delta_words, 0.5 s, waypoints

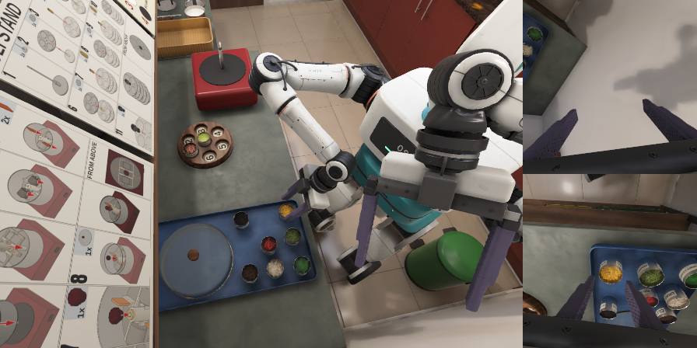R 99 802 343, -42 91 -4, 10 0 -99, 60. L 219 397 67, -3 76 -65, 82 -35 -45, 128. Base. Camera 884, 2 86 50, 100 -2 0

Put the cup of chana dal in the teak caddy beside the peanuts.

R down 37 tipaway 0 open 4 L right 0 B500500500
